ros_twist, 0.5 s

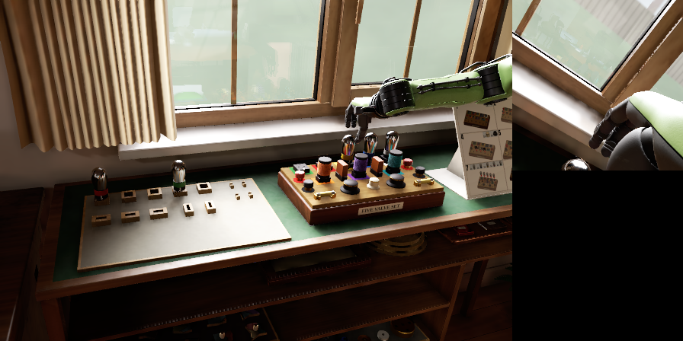R 358 -611 167, -6 -37 -93, -13 -92 38, 46, tips 15 16 125, 24 77 125, 6 77 125, -10 40 61. Base. Camera 980 375 569, -29 -86 -43, -95 31 3

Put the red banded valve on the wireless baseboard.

twist: {linear: {x: -0.025, y: 0.012, z: 0.006}, angular: {x: -0.06, y: 0.02, z: -0.01}}
gripper: {position: 0.046}
thumb: {thumb_x: 0.000, thumb_y: 0.000, thumb_z: 0.000}
index: {index_x: 0.000, index_y: 0.000, index_z: 0.000}
middle: {middle_x: 0.000, middle_y: 0.000, middle_z: 0.000}
ring: {ring_x: 0.000, ring_y: 0.000, ring_z: 0.006}
cmd_vel: {linear: {x: 0.000, y: 0.000}, angular: {z: 0.000}}
